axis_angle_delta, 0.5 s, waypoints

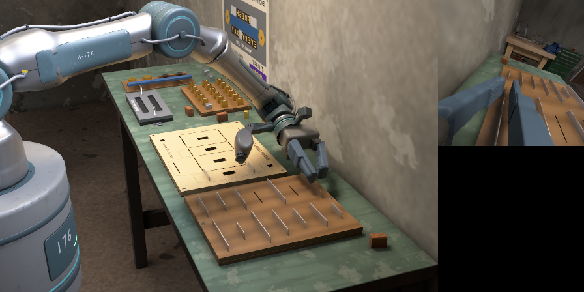R 639 257 42, 38 -88 -29, -91 -41 5, 13. Base. Camera 586 -912 651, -12 90 -42, 99 11 -3

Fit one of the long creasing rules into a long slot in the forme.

position: 0.3 0.3 -2.3; rotation: -0.35 0.94 0.06 0.6
base: 0.0 0.0 0.0
